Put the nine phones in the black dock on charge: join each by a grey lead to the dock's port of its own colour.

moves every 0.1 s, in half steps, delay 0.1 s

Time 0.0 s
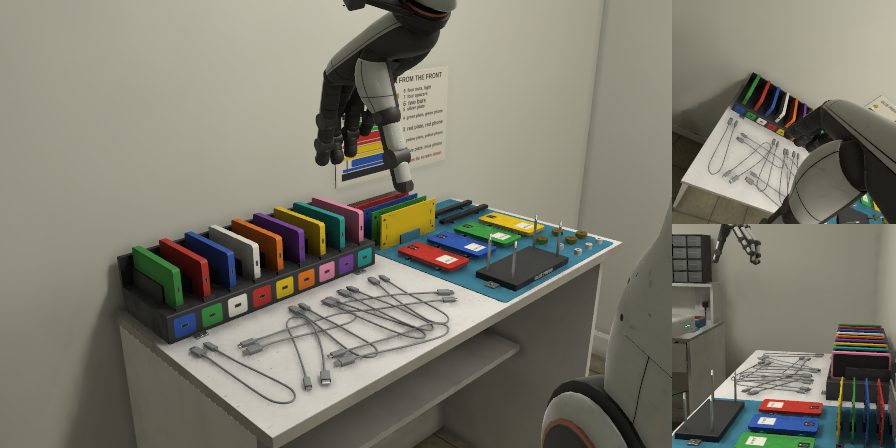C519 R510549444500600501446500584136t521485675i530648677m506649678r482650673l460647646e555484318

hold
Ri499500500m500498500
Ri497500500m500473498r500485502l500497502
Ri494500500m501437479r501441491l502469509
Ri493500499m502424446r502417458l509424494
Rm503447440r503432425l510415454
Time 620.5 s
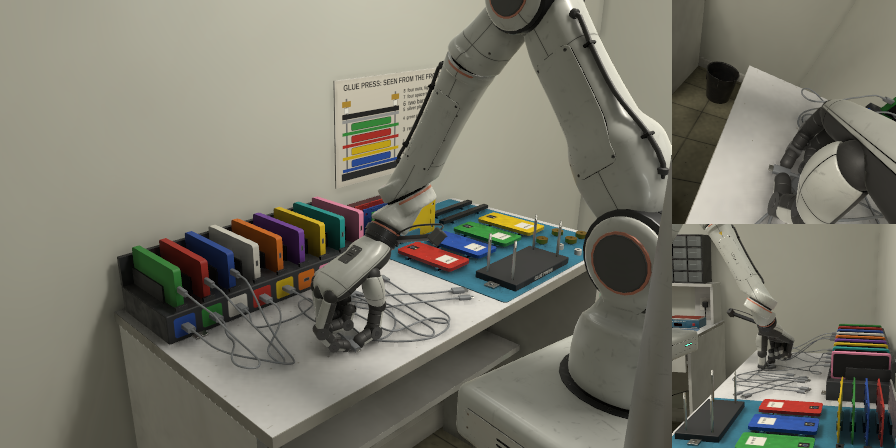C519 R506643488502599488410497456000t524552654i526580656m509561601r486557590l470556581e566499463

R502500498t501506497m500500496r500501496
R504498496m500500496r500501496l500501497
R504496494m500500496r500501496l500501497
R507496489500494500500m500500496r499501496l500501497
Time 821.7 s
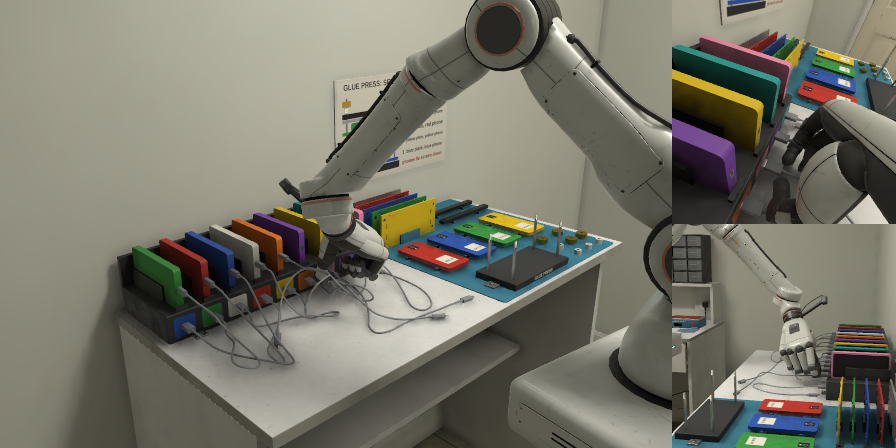C519 R501637548471592526572503569008t524546655i525588657m509562603r486559590l470556581e559510459

R504502496r500499502l500500503
R504498498498498502500
Rr500499501
Rr500499501
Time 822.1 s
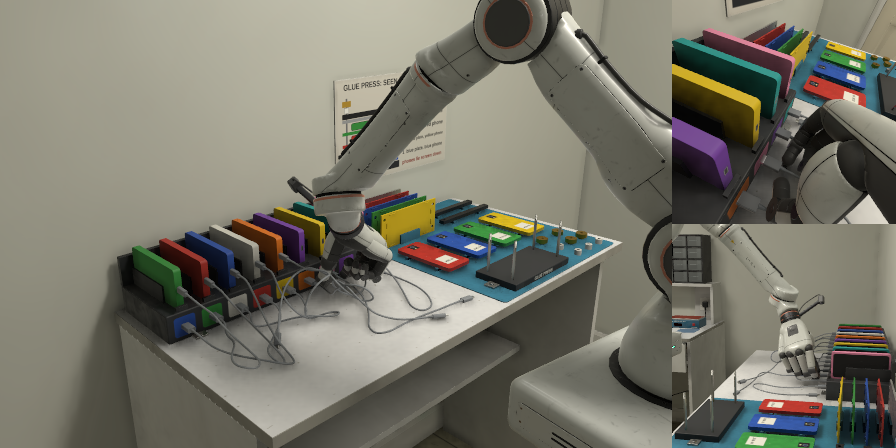C519 R501638547467592522569508572008t524546655i525588657m509562605r486558593l469556584e562508460

Rt500503500i500497500l501499501
R502500500t500505500i500494500
R504500500
Rt500503500i501494500
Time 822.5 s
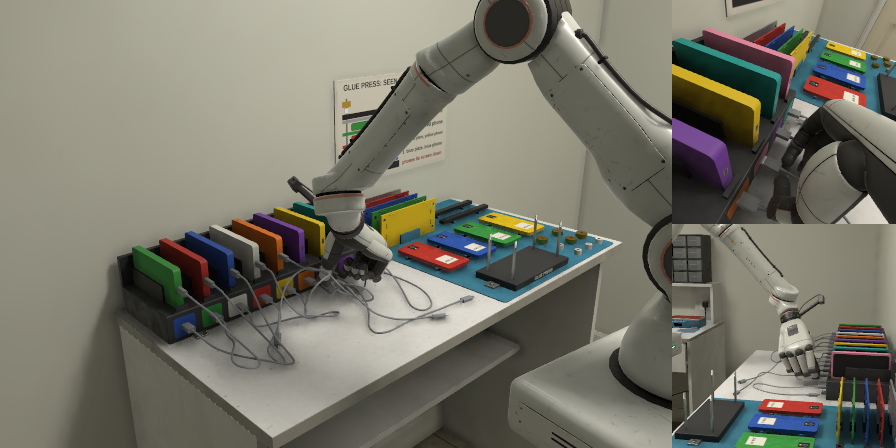C519 R501638547467592522569508572002t524550655i525585657m509562605r486557594l470555585e562508460

R504500500t500503499i500500499
R506500500t500500499i500497498
R506500500500502502500t501505497i501493496m500500497r500501497l500501497
R502498502t502511495i503486494m500500495r500500496l501500496
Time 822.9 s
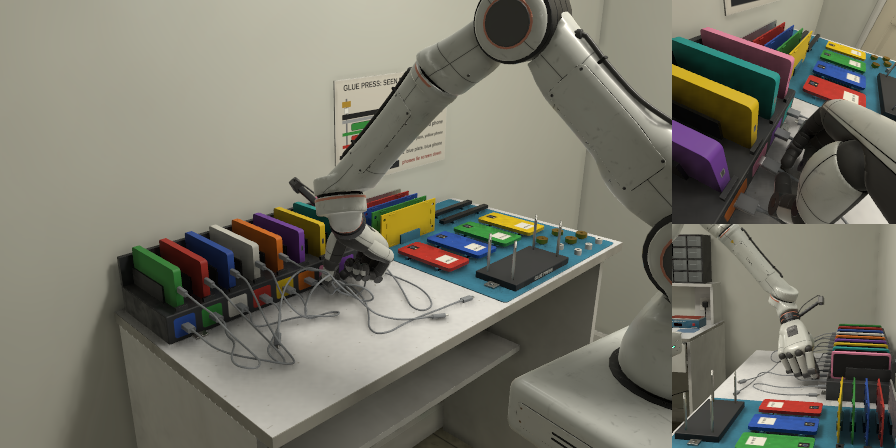C519 R502638547467592522569508572000t524552654i526582656m509562605r486557594l470555585e562508460

R496498506500500500500t502514493i503485492r500500496l501501496
R491496507i503486493m500500495r500500496l501501496
R489494507t502508496i501490495m500500496r500500496l501501496
R487494507t502503499i500494498m500500496r500501496
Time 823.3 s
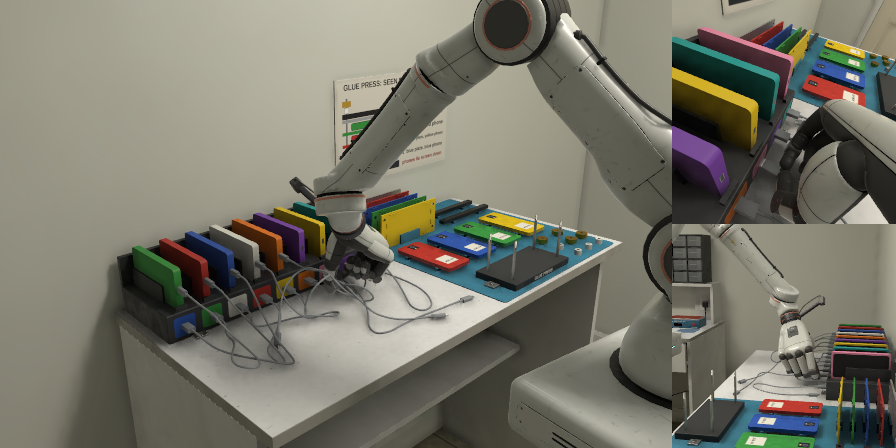C519 R502638548467592522570508571000t523556652i527579656m509562598r486557588l470556579e562508461

R487496507m500500496r500501496l500501497
R487496509t504503500i501495498m500500496r499501496l500501497
R487494511t504503499i501495498m500500496r499501496l500501497
R487494511t505502500i501496499m500501496l500501497
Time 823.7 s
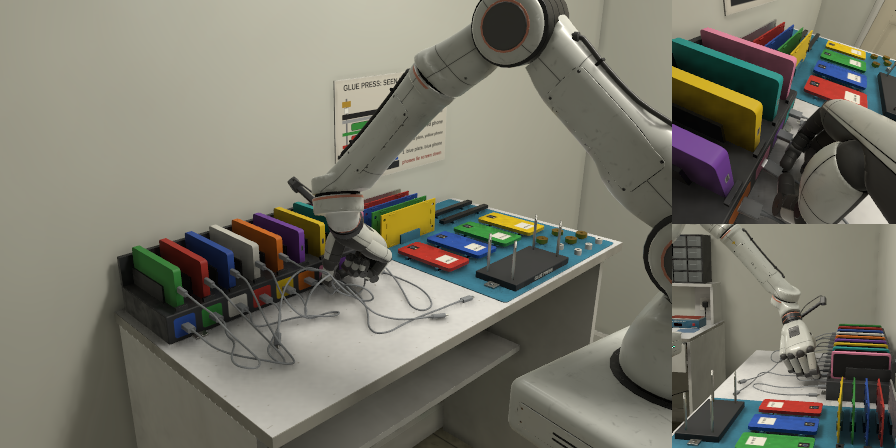C519 R501638549467592522570508571000t520553654i526579656m509562593r486558583l470558575e562509461

R487494511i501497499m500501498r500502499l500501499
Rt506502500i500497499m500501501r500502501l500500501
Ri500498499m500500504r500501503l501499503
Rt507502500m500499505r500499503l501499504
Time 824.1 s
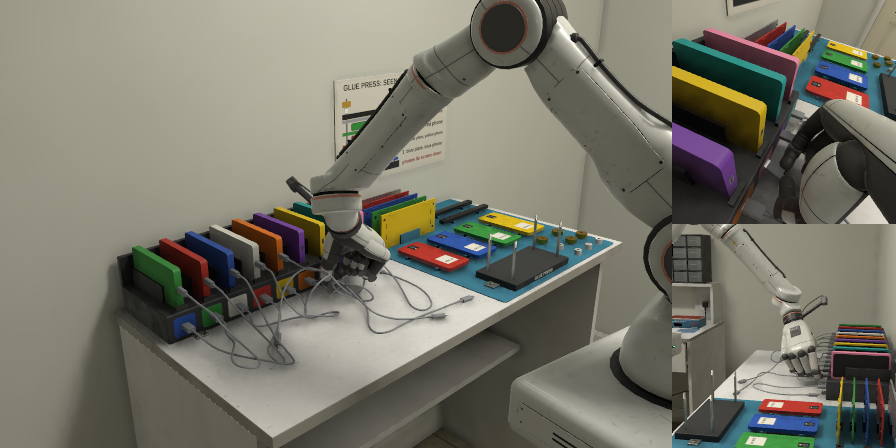C519 R500638549467592522570508571000t518551654i526579657m509563591r486560582l469558574e561509461

Rm500499505r500499503
Rm500500504r500499503l500499503
R489494509
R487494511t507503500
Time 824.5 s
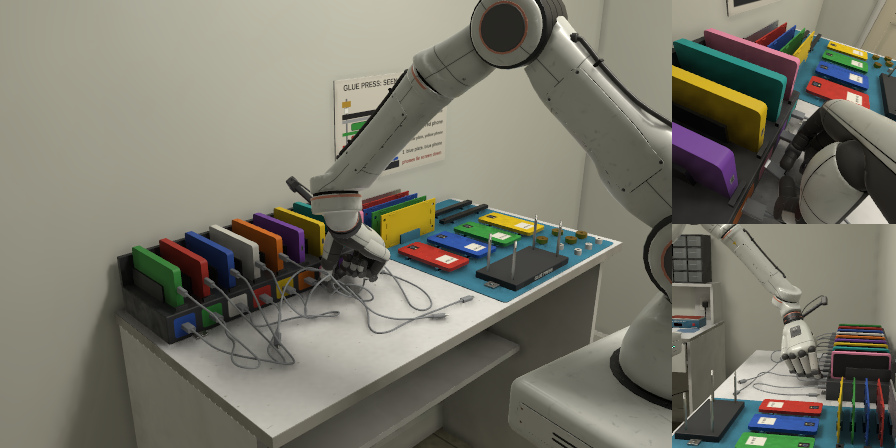C519 R500638549467592522570508571000t517551654i526579657m509562597r486558587l469557578e561509461

R487494513i500497499r500500499l501500500
R487494515m500500499l501501499
hold
hold
R485496515i500498499
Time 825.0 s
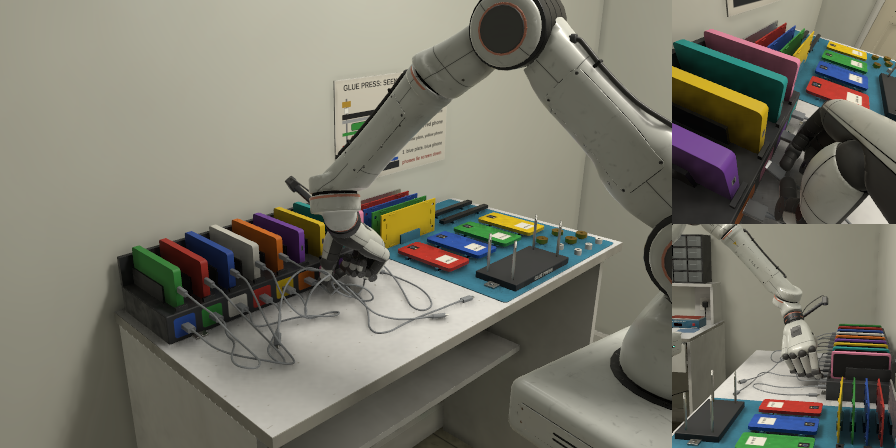C519 R500638550467592522570508571000t516551654i526578657m509562597r486558586l470557578e561510461

R483496517m500500501r499500500l500499500
R480494519i500499499m500500502r500500501l500499501
Rt509503500m500500503r500500502l501499502
R483496517r500500502
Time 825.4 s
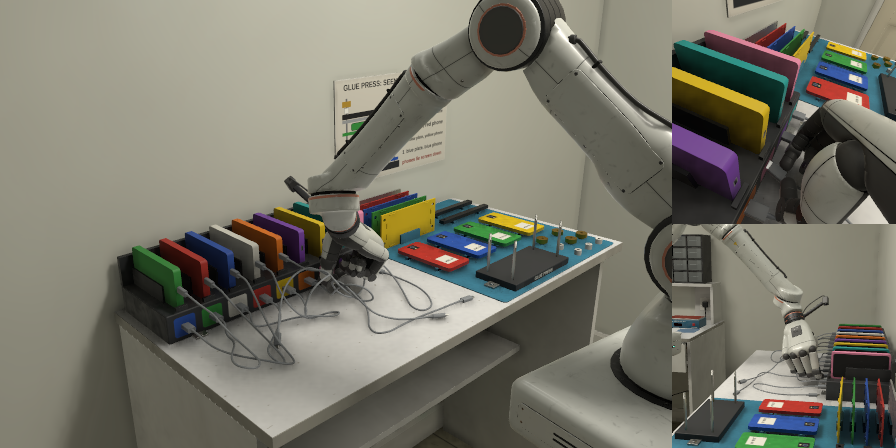C519 R499638550468592522570507571000t514551654i526579657m509562597r486558586l469557578e560510462

hold
R487496515t512506499i501497499m499500500
Rt512507498i501496498m500500497r500501498l500501498
Rm500500496r500501496l500501497
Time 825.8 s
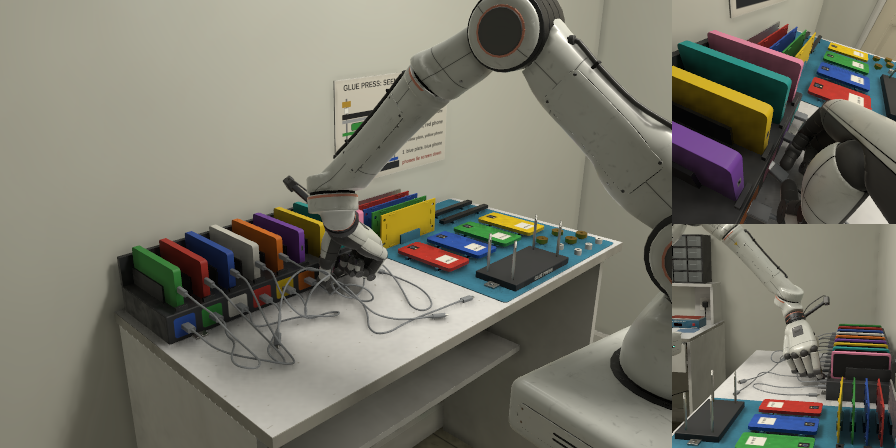C519 R499638550468592522570507571001t513549655i526579657m509562599r486558588l470556580e560510462

Rt512508498i501495498m500500496l500501497
Rm500500496r499501496l501501497
Rt512510497i501494497m500500496r499501496l501501497
R485496515m500501496l500501497
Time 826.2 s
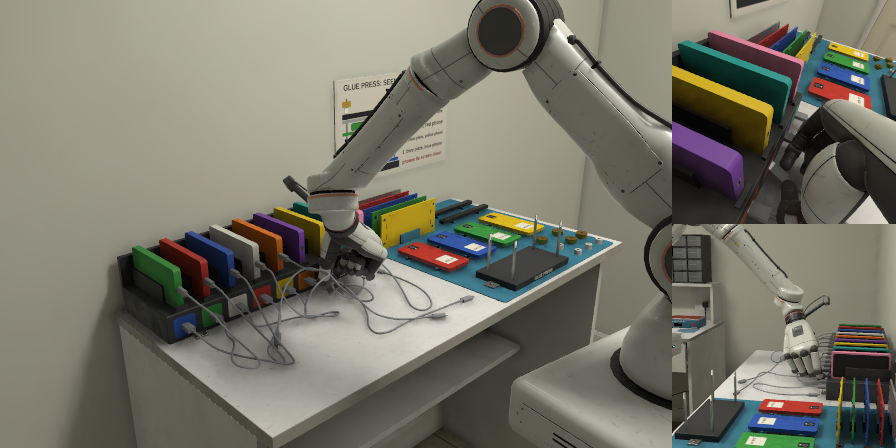C519 R499638550468592522570508571001t513548655i526579657m509562594r486559584l470558576e560510462

R485496517t512509497m500501497r500501497l500501497
R482496519m500501498r500502498l500501498
R482496521
Rt512511497i501493497m500501499
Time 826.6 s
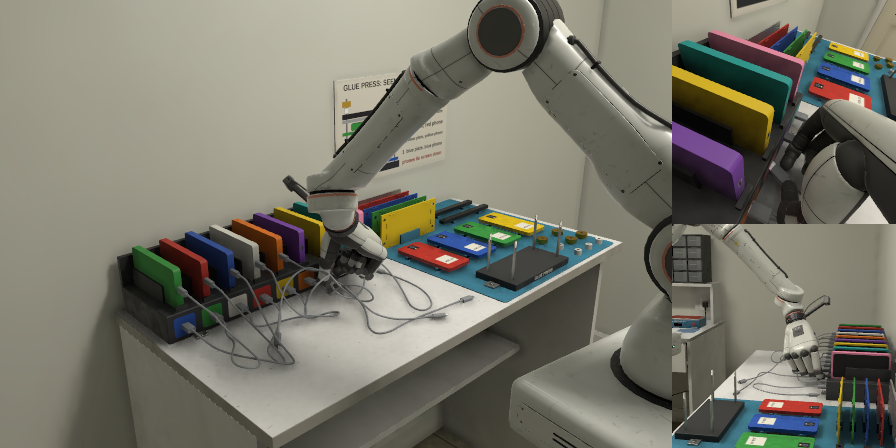C519 R499638551468592522570508571002t512548655i526579657m509563590r486560580l469559573e560511462

R482496519t513512497
Ri501492496
hold
Ri501493497
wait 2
R480496521t513511497i501494497
hold
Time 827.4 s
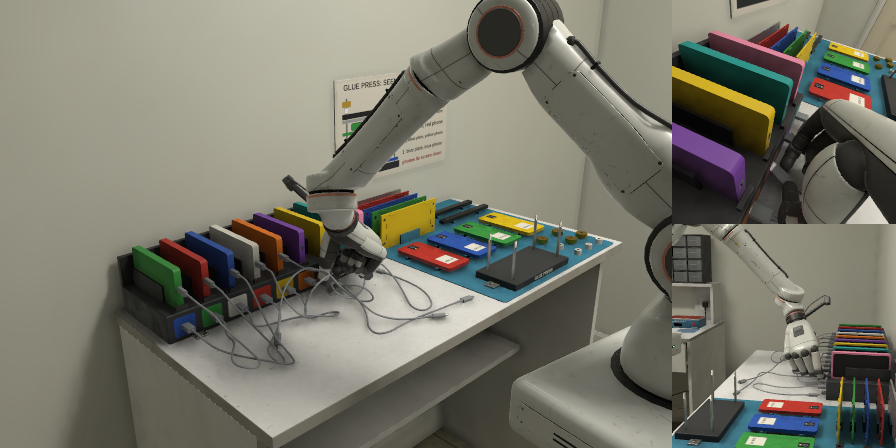C519 R499638551468592522570508571003t511548655i526579657m509564589r486561580l469560572e560511462

R478496522t514510497
R478496524
hold
Rt515512498i501493497
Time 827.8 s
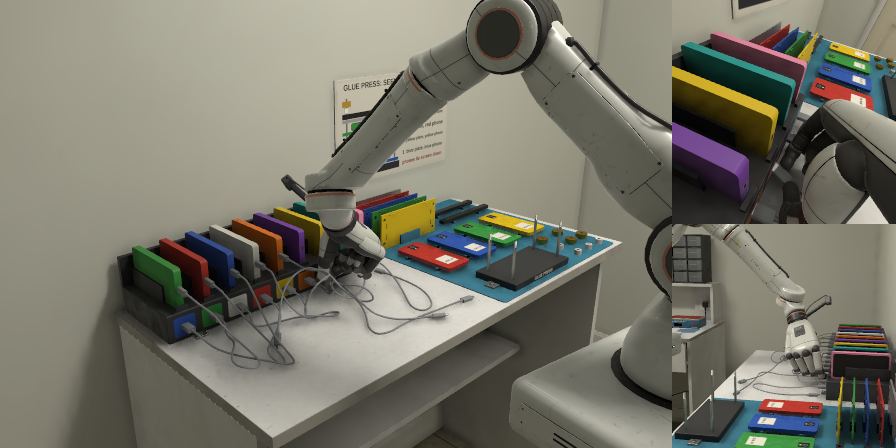C519 R498638552468592522570508571003t510547654i526579657m509564589r486561580l469560572e560511463

Rt515515496i502490495
R480496521t515516495i502489494
Rt513516495
R485496517t512513497i501493496m500500503r500499502l501499502
R487496513t514506500i500500499m500498509r500495505l502497507
R491496509t513502501i499505500m500496512r500497512l501498507
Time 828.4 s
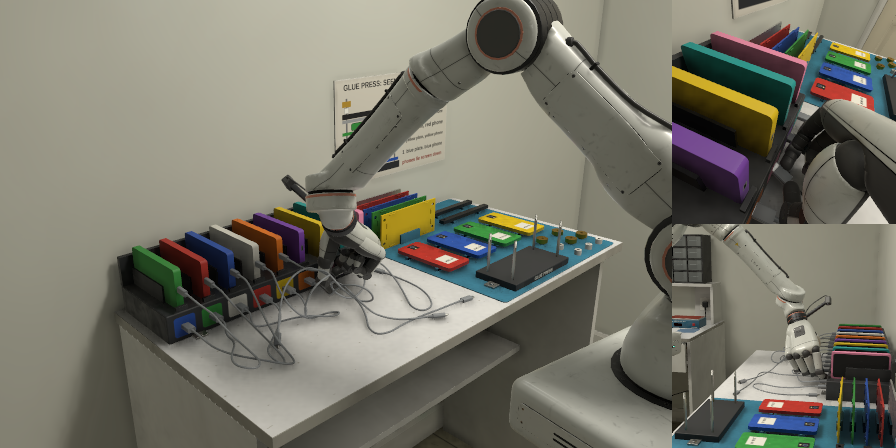C519 R498638552467592522570508571002t510548654i526579657m509564590r486561580l469559573e560511462

R496496506t514502501i499505500m499499511r500498510l500498505
R500498502t516502501i499505500m499500507l500499502
R504498500t515503500m500500503r500500503l500500502
R510500497t512505499m500501503l501500502
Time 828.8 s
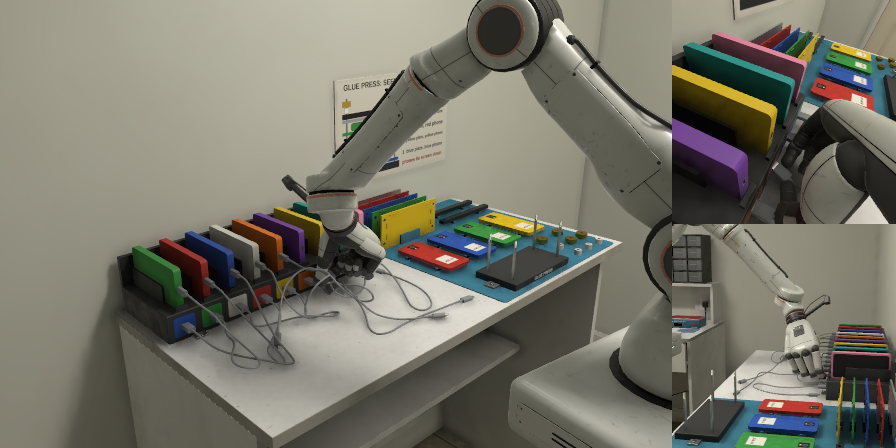C519 R497638551467592522569508572006t519546655i525584657m509561603r486557592l469556580e560510462

R513500493t506504499m500501502l501500502
R513500493l500500502
Rt500502499l500500502
Rt498501500
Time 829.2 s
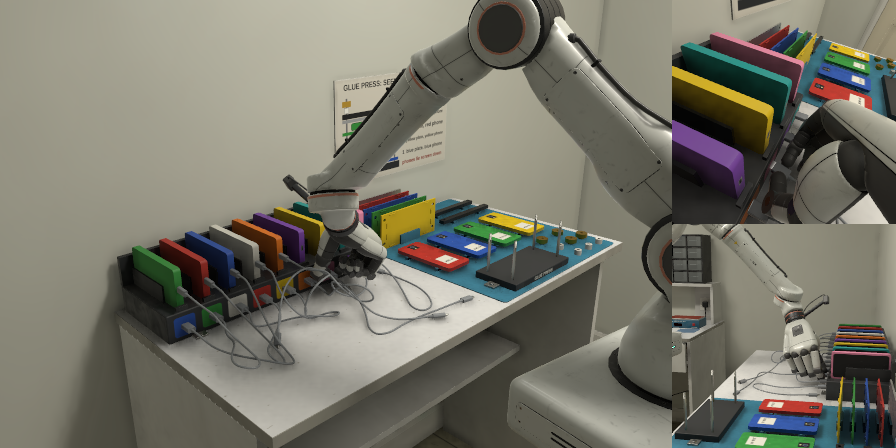C519 R499638550467592522569508572001t531550655i525584656m509562605r486557594l470556583e561509461

Rt497500500l501499501
Rt496500500
Rt496500500
R502498500500500500500t496500500i500501501
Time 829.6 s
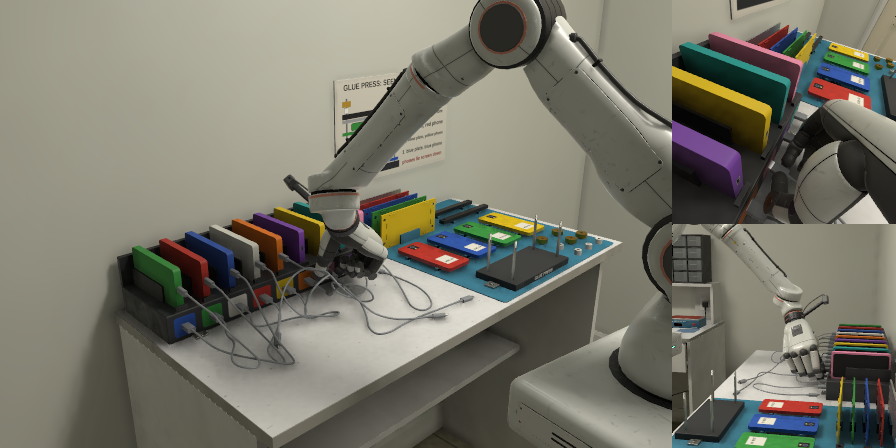C519 R499637550467592522569508572001t528551654i525584656m509562605r486557594l470555584e561509461

Rt496499500
hold
Rt498499500i500499500
R502498500
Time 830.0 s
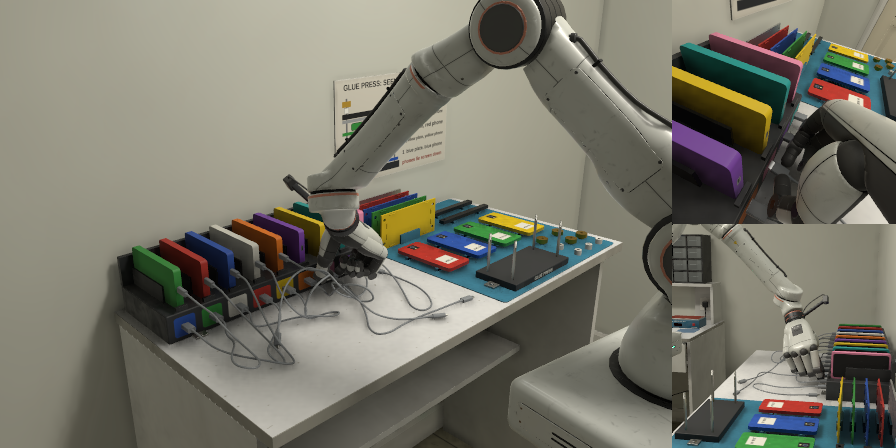C519 R499637550467592522569507572002t524550654i525585657m509562605r486557594l470555584e561509461

hold
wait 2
Rt500499500
R502500498498502500500t500497500i499502500
R504502498496504498500t501497500
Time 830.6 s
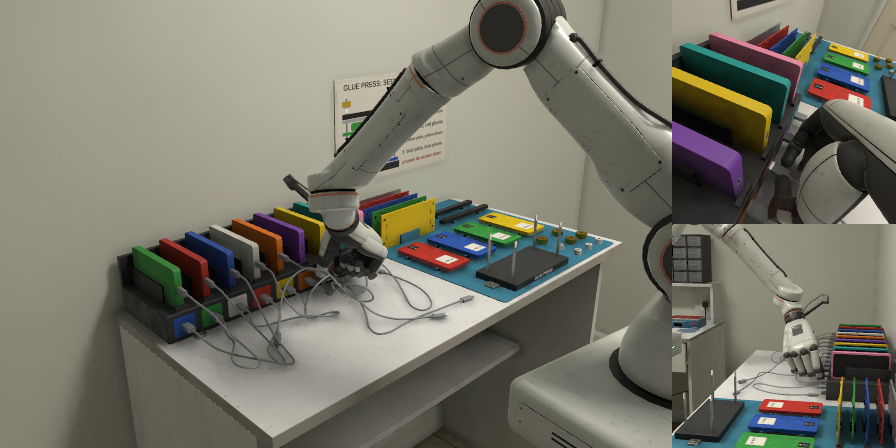C519 R499637550467592522569507572003t523549654i526584657m509562605r486557594l470555584e561509461

R504502500494508494500
R504500500493510491500t501500500i500502500
R502500502493510491500
R502500502493510491500
